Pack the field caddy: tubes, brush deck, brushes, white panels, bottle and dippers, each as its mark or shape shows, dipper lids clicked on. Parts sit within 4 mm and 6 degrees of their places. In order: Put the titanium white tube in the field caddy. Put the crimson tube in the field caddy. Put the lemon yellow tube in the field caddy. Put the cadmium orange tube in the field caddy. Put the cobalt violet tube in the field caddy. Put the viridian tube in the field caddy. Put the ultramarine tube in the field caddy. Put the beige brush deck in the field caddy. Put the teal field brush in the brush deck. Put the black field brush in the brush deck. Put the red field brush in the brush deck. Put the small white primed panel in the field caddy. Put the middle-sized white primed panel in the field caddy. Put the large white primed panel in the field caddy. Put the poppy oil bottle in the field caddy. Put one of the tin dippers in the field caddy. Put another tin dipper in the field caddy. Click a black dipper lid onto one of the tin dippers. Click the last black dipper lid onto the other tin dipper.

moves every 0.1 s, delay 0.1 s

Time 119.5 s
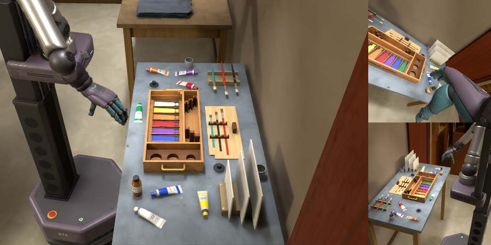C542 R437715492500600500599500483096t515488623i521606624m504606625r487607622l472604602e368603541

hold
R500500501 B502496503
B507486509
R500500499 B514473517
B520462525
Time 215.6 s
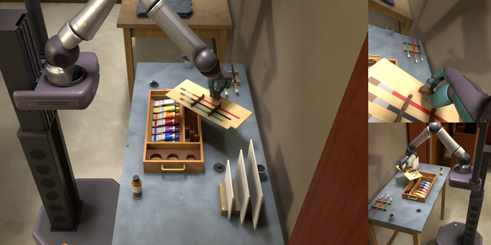C542 R529728543498600501558501581010t515535624i524560626m505560625r490542556l478541551e455620545

R462500503503457501500
R462499503503458502500
R462499503503458502500e505506497
R461500503503458501500e505505501
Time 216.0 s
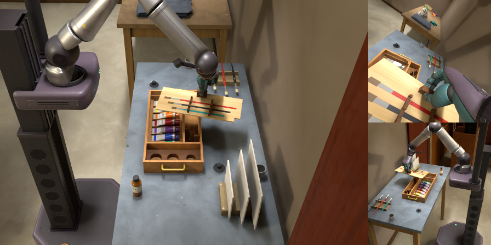C542 R517728545496600501514499599010t514535624i524560626m505560625r490542556l478541551e456620541

R461500503503458501500
R461500504503458501500
R462500504503457501500
R462500503503457501500
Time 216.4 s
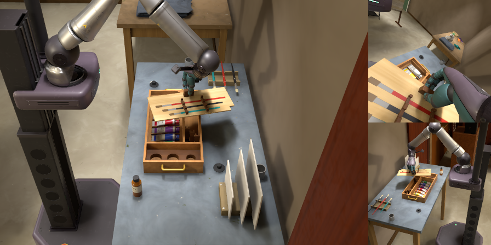C542 R504728546495600502466496594010t514535624i524560626m505560625r490542556l478541551e457621541

R462500503503457501500
R462500503504458501500e496497513
R461500504504458501500
R461502504504458501500e492494509
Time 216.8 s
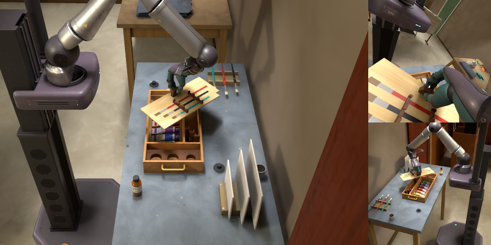C542 R492729547493600503426493567010t514535624i524560626m505560625r490542556l478541551e456620543

R461507504504458501500e493493497
R463519503504460500500e499498489
R466535502504462500500e509507479
R471544502503468500500e517516476
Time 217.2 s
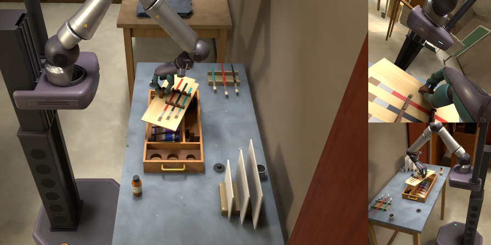C542 R479732548491600503404490526010t514535624i524560626m505560625r490542556l478541551e453618544

R479544502502477500500e521521479
R487534501502486500500e517518487
R492519500501493500500e511511494
R496508500
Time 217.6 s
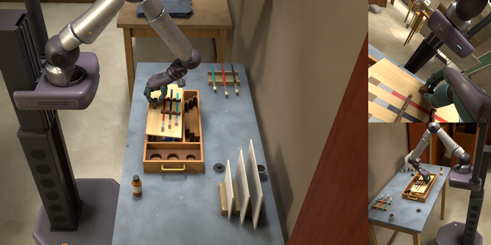C542 R473746549490599503401490500010t514535624i524560626m505560625r490542556l478541551e459623537

hold
hold
hold
hold
hold
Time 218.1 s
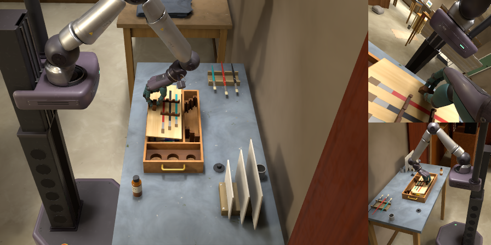C542 R472747549490599503401490498010t515535624i524560626m505560625r490542556l478541551e461625537

R499505499500500498500e502504493
R500511498500500497500e505507487
R501515497e508511485
R502515496e509512486
R501517497500500497500e509513487
